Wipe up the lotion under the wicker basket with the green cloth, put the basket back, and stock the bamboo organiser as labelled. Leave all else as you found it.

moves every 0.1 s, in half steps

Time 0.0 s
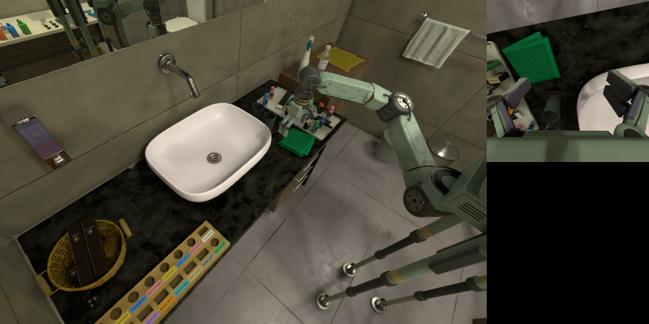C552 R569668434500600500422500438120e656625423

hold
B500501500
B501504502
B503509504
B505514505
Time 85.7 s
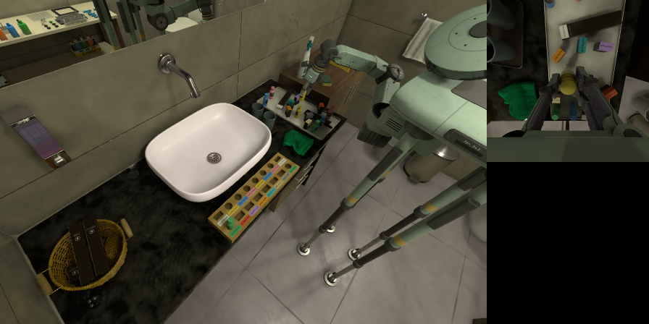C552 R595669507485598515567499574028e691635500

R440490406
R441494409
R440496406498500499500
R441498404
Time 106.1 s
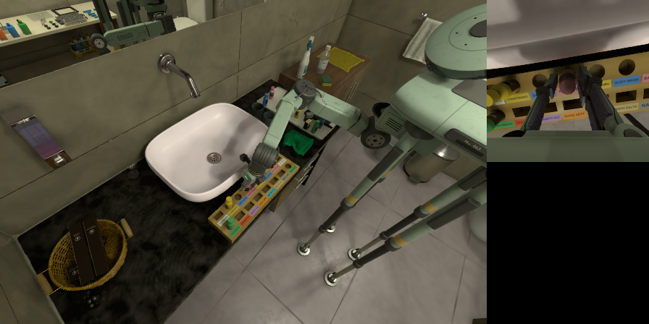C552 R519698377487598516578501562040e571632446

hold
hold
hold
hold
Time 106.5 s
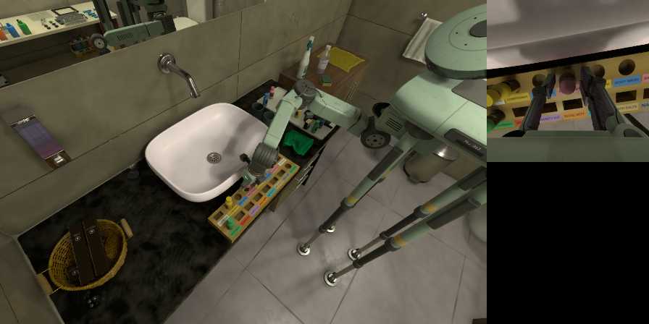C552 R519698377487598516578501562044e571632446

hold
R500484500
R500464500
R500434500
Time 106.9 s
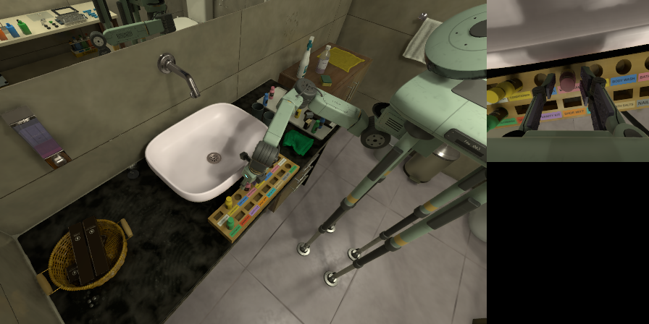C552 R519695377487598516578501562044e571630446

R502414505
R509412528
R513422557
R519454582
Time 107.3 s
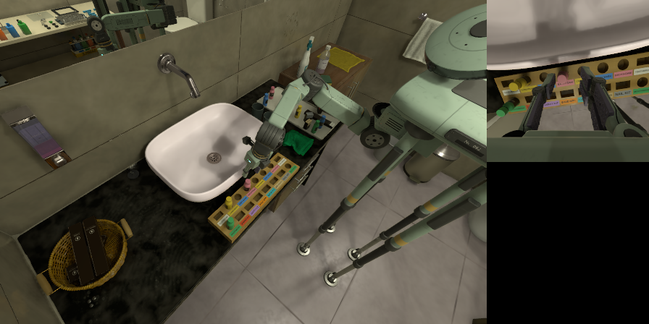C552 R521677383486598516578501562044e576622451

R523484597
R524498604e546502586
R526500605
R528500606
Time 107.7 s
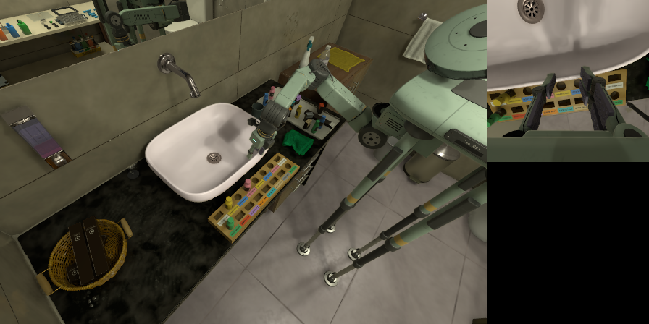C552 R525675402486598516578501562044e586621469

R528498606
R526500605
R525500607
R525500607
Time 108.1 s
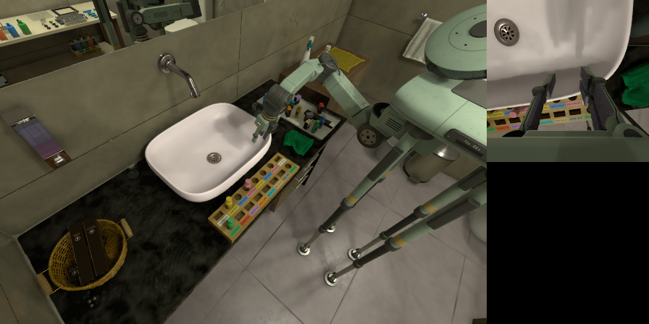C552 R532674428486598516578501562044e601621485

R525500602
R526500605e568518552
R526500605
R525500602
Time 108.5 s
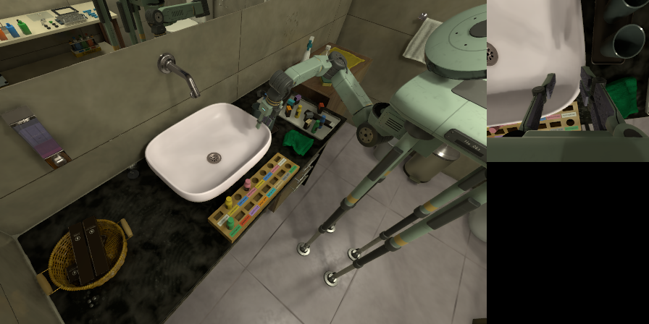C552 R537674450486598516578501562044e616625496

R526500605
R526500605
R526500605
R526498605501502498500
